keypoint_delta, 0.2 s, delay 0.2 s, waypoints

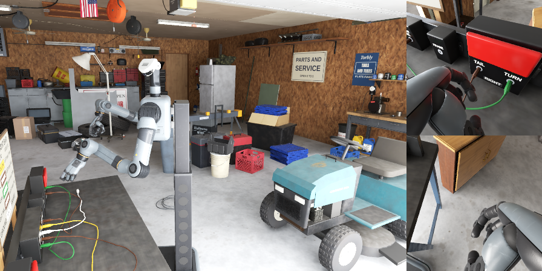R -733 471 1925, 43 89 -17, -90 43 -7, 11, tips 17 27 107, 26 65 109, 6 44 75, -13 40 67. L -760 618 1485, -41 85 33, 24 -25 94, 11, tips 17 -27 108, 26 -66 109, 6 -44 75, -13 -40 67. Base. Camera 1597, 0 24 97, 100 -1 0

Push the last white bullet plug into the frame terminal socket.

R500500499t499500500m500500500r500500500 L523526492548510515520506517t500500500i500501500m500500500r500500500 B500500500
